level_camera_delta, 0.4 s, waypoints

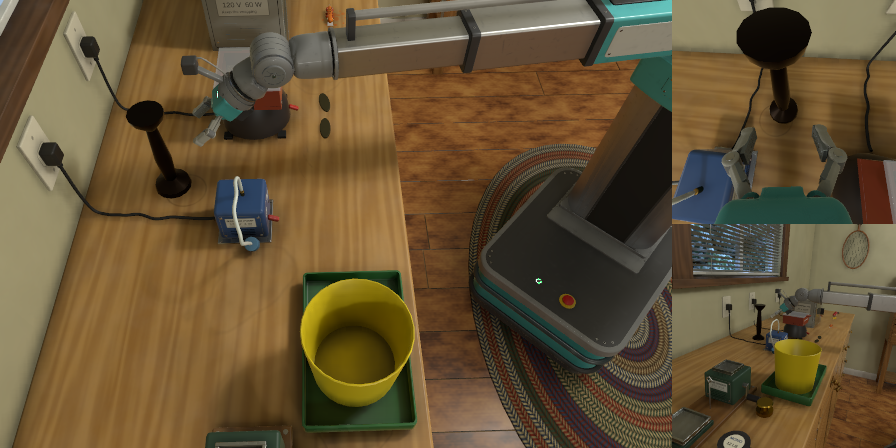R -251 696 684, -74 66 -13, -17 0 99, 60. Camera 839, 0 83 56, 100 0 0

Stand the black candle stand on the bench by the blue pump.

R420498484500500501500
